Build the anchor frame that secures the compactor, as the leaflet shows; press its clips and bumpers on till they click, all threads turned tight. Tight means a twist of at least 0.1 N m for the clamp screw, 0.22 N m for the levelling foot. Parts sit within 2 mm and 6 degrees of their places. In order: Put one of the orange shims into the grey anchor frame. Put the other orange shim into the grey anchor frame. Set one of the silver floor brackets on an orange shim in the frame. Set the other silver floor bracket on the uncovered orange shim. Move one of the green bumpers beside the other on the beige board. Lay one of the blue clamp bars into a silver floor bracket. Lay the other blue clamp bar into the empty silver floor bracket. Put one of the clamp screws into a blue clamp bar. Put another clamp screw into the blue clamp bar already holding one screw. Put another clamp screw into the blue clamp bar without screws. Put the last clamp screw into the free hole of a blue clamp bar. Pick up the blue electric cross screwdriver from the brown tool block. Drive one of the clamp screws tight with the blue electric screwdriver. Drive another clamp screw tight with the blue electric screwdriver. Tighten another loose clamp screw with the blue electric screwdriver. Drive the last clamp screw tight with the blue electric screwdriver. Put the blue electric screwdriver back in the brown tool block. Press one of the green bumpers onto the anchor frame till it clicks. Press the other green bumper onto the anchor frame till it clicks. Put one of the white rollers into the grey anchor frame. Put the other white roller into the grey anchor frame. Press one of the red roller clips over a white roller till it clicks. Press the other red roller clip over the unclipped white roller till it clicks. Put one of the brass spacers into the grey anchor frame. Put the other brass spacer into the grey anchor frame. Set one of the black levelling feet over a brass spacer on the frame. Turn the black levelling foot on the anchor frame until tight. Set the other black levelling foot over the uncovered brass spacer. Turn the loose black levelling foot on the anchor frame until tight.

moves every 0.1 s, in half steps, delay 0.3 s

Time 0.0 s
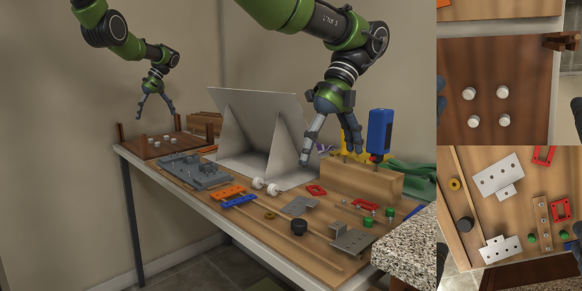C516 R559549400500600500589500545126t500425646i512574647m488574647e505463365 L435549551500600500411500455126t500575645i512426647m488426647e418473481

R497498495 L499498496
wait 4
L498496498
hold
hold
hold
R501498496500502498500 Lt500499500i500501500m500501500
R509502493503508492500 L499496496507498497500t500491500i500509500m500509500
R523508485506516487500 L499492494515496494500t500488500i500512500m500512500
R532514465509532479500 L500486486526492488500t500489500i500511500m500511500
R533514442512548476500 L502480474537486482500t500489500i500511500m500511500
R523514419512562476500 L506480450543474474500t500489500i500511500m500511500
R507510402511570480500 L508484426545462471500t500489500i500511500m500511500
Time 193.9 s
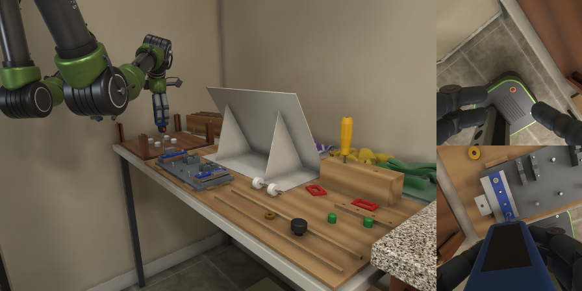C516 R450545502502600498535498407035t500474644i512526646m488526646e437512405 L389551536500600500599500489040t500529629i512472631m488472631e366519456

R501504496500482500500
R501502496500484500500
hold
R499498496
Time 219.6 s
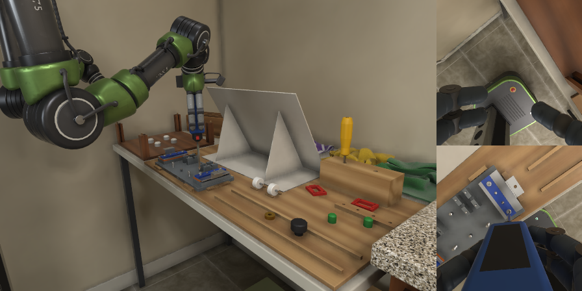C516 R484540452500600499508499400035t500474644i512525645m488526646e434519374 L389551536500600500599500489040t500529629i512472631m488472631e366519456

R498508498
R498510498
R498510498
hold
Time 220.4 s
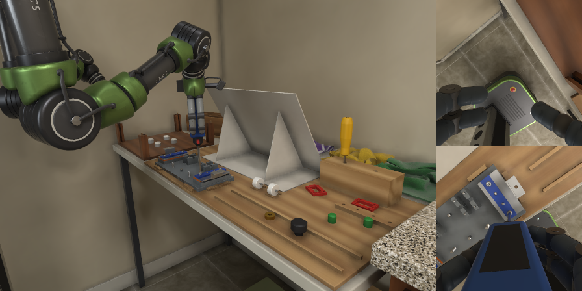C516 R484543452500600500508500400035t500474644i512525645m488526645e433519373 L389551536500600500599500489040t500529629i512472631m488472631e366519456

hold
hold
hold
hold
hold
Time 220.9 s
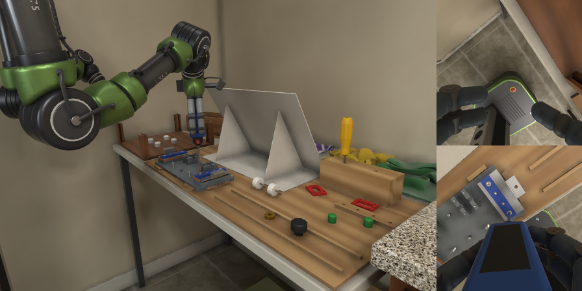C516 R484543452500600500508500400035t500474644i512525645m488526646e433519373 L389551536500600500599500489040t500529629i512472631m488472631e366519456

hold
R500500498
R500504498
R500506498
hold
R498508498
hold
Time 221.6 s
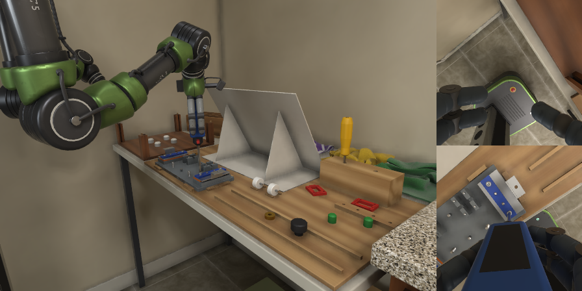C516 R484543452500600500508500400035t500474644i512525645m488526645e433519373 L389551536500600500599500489040t500529629i512472631m488472631e366519456

hold
hold
hold
R498508498
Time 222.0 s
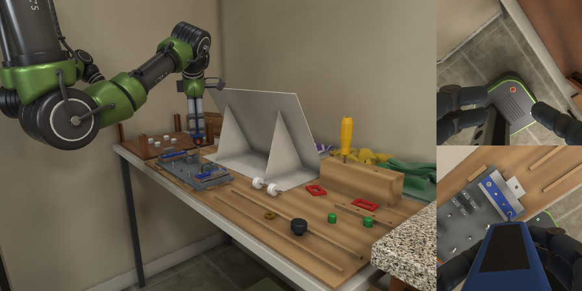C516 R484543452501600500509500400035t500474644i512525645m488526645e433519373 L389551536500600500599500489040t500529629i512472631m488472631e366519456

hold
hold
hold
hold
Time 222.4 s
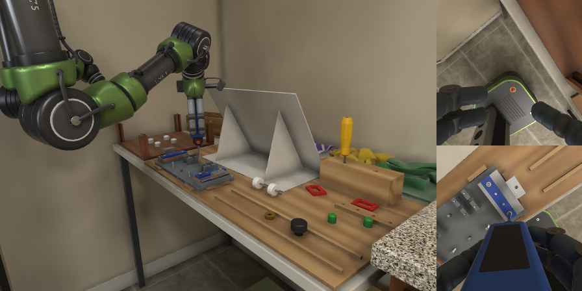C516 R484544452501600500509500400035t500474644i512525645m488526645e433519373 L389551536500600500599500489040t500529629i512472631m488472631e366519456

R498508498
hold
hold
hold
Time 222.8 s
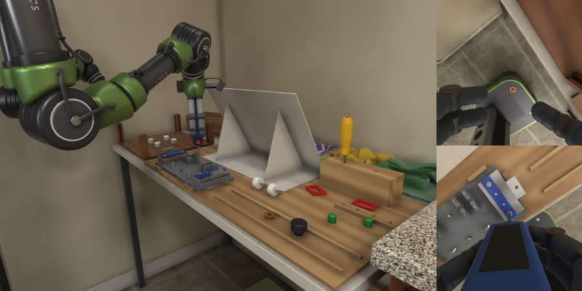C516 R484544452501600500509500400035t500474644i512525645m488526645e433519373 L389551536500600500599500489040t500529629i512472631m488472631e366519456

R498508498
hold
hold
hold
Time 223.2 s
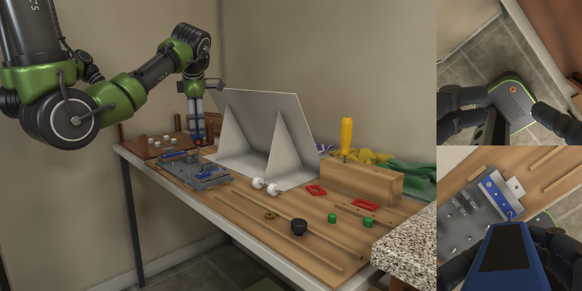C516 R484544452501600500509500400035t500474644i512525645m488526645e433519373 L389551536500600500599500489040t500529629i512472631m488472631e366519456

hold
R498508498
hold
hold
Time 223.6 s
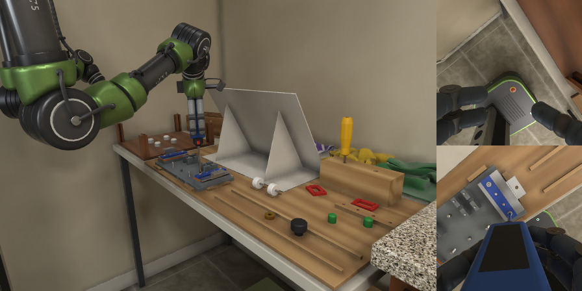C516 R484544452501600500509500400035t500474644i512525645m488526645e433519373 L389551536500600500599500489040t500529629i512472631m488472631e366519456

hold
R498508498
hold
hold
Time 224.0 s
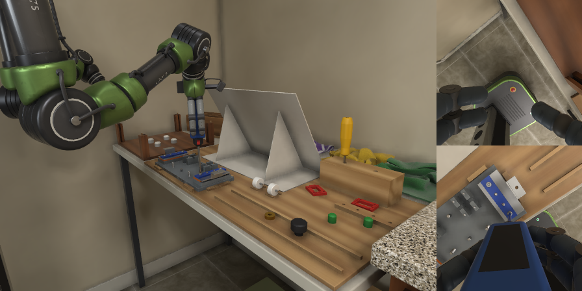C516 R484544452501600500509500400035t500474644i512525645m488526645e433519373 L389551536500600500599500489040t500529629i512472631m488472631e366519456

hold
R499508496
hold
hold
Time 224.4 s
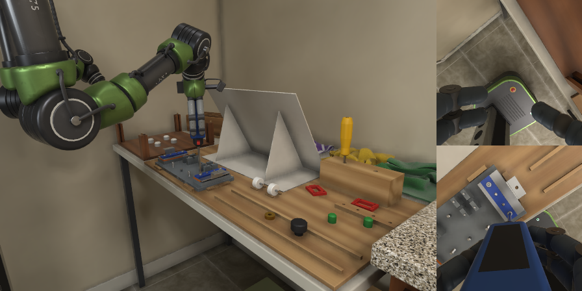C516 R484544452501600500509500400035t500474644i512525645m488526645e433519373 L389551536500600500599500489040t500529629i512472631m488472631e366519456

R496508497
hold
hold
R498508498
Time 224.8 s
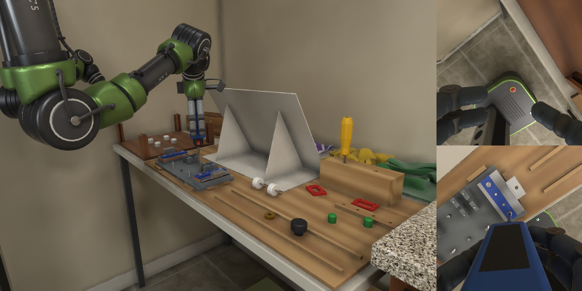C516 R485544452501600500509500400035t500474644i512525645m488526645e433519373 L389551536500600500599500489040t500529629i512472631m488472631e366519456

hold
hold
hold
hold
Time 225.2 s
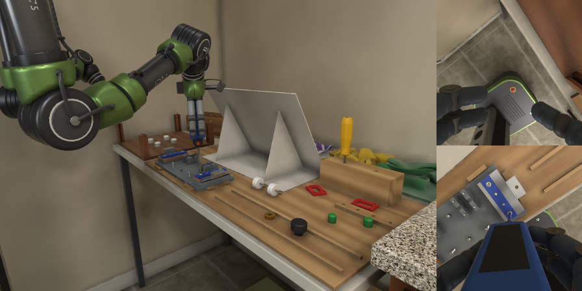C516 R484545452501600500509500400035t500474644i512525645m488526645e433519373 L389551536500600500599500489040t500529629i512472631m488472631e366519456

hold
R498508498
hold
hold
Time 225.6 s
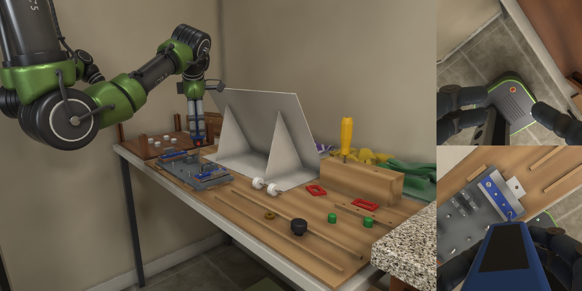C516 R484545452501600500509500400035t500474644i512525645m488526645e433519373 L389551536500600500599500489040t500529629i512472631m488472631e366519456

hold
hold
hold
hold
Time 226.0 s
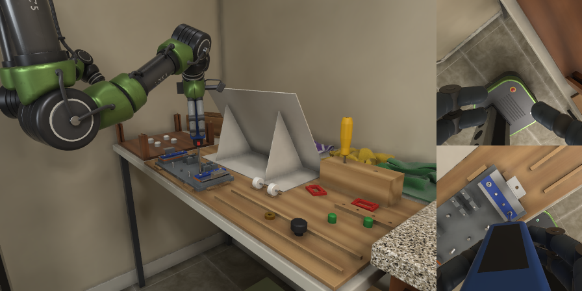C516 R484545452501600500510500400035t500474644i512525645m488526645e433519373 L389551536500600500599500489040t500529629i512472631m488472631e366519456

hold
R498508498500500500500
R498504498500490500500
R498502498500482500500
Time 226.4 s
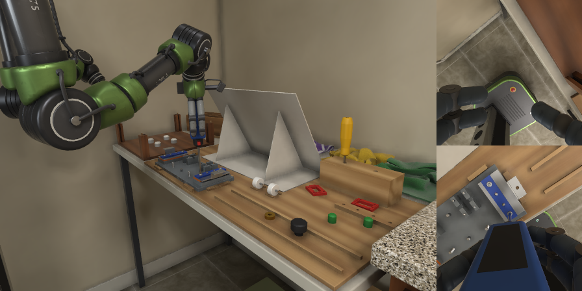C516 R484545452501600500510500401035t500473644i512525645m488526645e433519373 L389551536500600500599500489040t500529629i512472631m488472631e366519456

R500502498500482500500
hold
R498498498
R498494498
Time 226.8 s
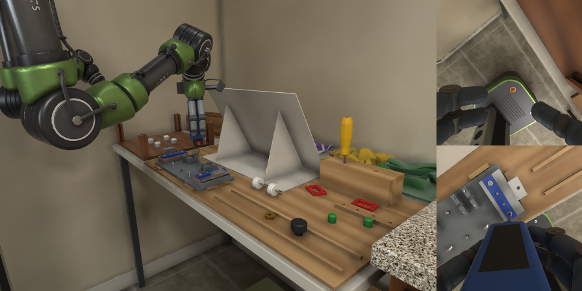C516 R484545452501600500517500402035t500473644i512525645m488526645e434519374 L389551536500600500599500489040t500529629i512472631m488472631e366519456

R498488498
R498486498
hold
hold
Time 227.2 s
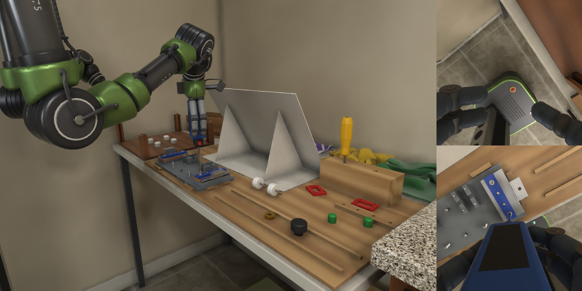C516 R484544452501600500520499402035t500473644i512525645m488526645e434519374 L389551536500600500599500489040t500529629i512472631m488472631e366519456

hold
hold
R500470498500504500500
R505444495500510500500
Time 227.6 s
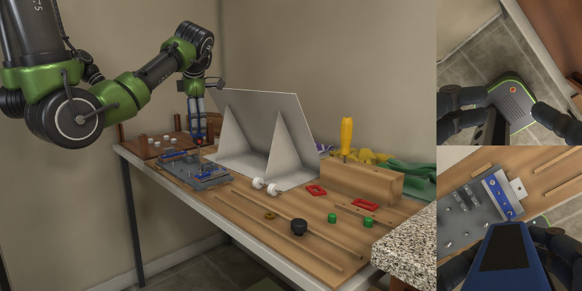C516 R484543452501600500520500402035t500473644i512525645m488526645e434519374 L389551536500600500599500489040t500529629i512472631m488472631e366519456

R532420479500518500500
R563414457500526500500
R598434432500532500500
R622460418500536500500
R636484408500538500500
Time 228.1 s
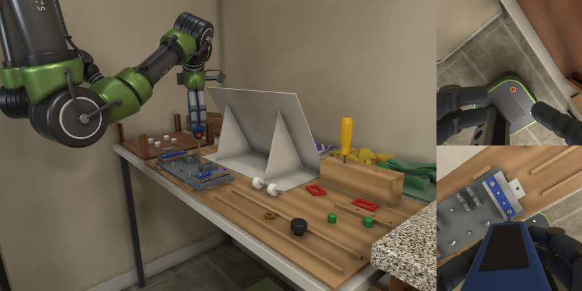C516 R487535451501600500514500401035t500473644i512525645m488525645e437519377 L389551536500600500599500489040t500529629i512472631m488472631e366519456

R641494405500540500500
R641496403500542500500
R643496403500544498500
R643498403498544498500
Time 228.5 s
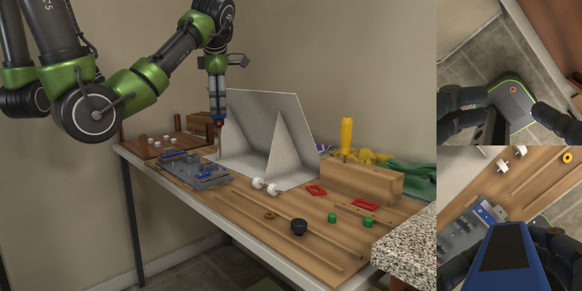C516 R508529437500600500492500400035t500473644i512525645m488525645e445518379 L389551536500600500599500489040t500529629i512472631m488472631e366519456

R643498403498544498500
R643498405498546498500
R643498405500546498500
R644498407500546498500
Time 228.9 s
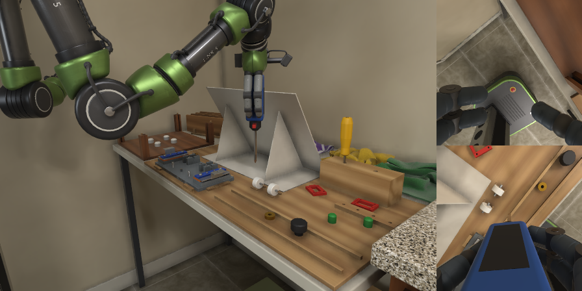C516 R528529424500600500472500404035t500473644i512525645m488525645e455515379 L389551536500600500599500489040t500529629i512472631m488472631e366519456

R647498418500544500500
R651496451498542500500
R655496490498542498500
R654496536498540498500
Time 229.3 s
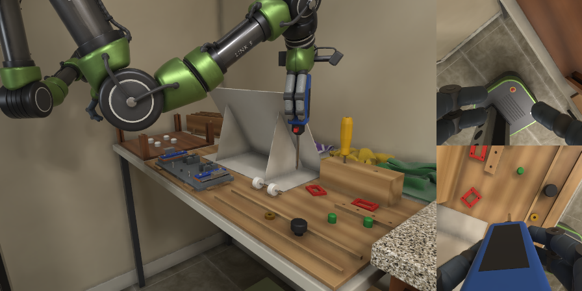C516 R551529410500600500449500414035t500473644i512525645m488525645e468511377 L389551536500600500599500489040t500529629i512472631m488472631e366519456

R647496568498540498500
R640498589498536498500
R629502591501534496500
R598514574501526496500
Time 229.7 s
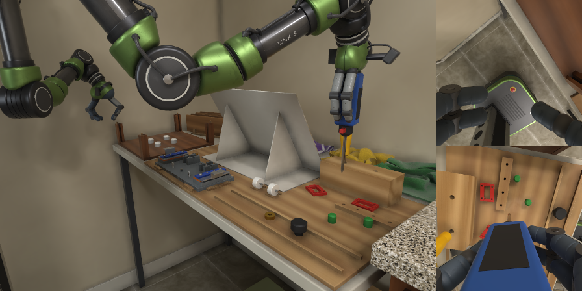C516 R575529408499600500431499428035t500473644i512525645m488525645e485500380 L389551536500600500599500489040t500529629i512472631m488472631e366519456

R561524548501518496500
R528522527
hold
hold
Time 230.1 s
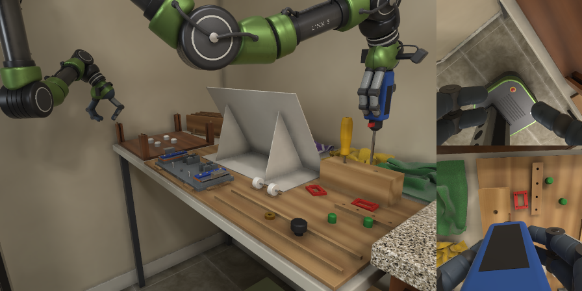C516 R595531420499600500419499441035t500473644i512525645m488525645e499486388 L389551536500600500599500489040t500529629i512472631m488472631e366519456

hold
hold
hold
hold
